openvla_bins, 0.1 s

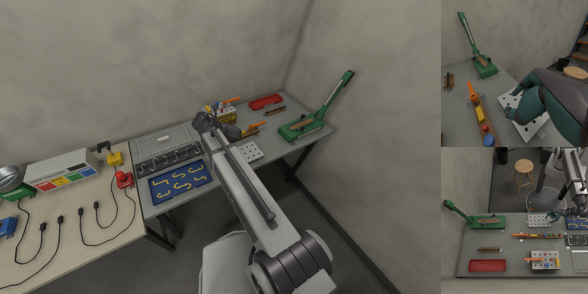R 83 -76 856, 31 4 95, 89 34 -31, 12, tips 15 25 122, 15 68 123, 6 36 87, -9 31 79, -18 32 71. Base. Camera 784, 0 -63 -78

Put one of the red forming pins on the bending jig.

126 134 130 127 128 132 34 128 128 128 128 128 128 128 128 128 128 128 128 128 128 128 128 128 128
